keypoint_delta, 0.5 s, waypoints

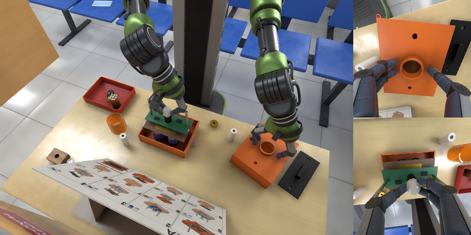R -38 546 405, -7 100 4, -92 -8 38, 18, tips 0 -17 144, 12 17 146, -12 17 145. L 277 618 311, -1 100 1, 73 1 -69, 62, tips 0 40 146, 12 -39 147, -12 -39 147. Base. Camera 693, -1 82 57, 100 2 0

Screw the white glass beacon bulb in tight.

R496500496484498497536501511t500523489i500479491m500481492 L500500500497500503503500497i500500500m500500500
